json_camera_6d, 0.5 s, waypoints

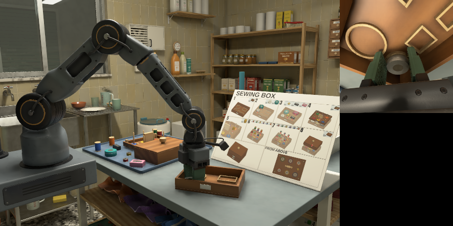R 76 202 917, 3 98 17, 44 14 -88, 39. Base. Camera 381, -2 -99 -17
{"arm": {"position": [0.076, 0.202, 0.917], "rotation": [0.895, -0.098, 0.434, 0.444, 0.142, -0.884], "gripper": 0.039}, "base": [0.000, 0.000, 0.000]}

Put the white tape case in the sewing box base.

{"arm": {"position": [0.076, 0.203, 0.917], "rotation": [0.896, -0.099, 0.434, 0.444, 0.140, -0.885], "gripper": 0.054}, "base": [0.000, 0.000, 0.000]}
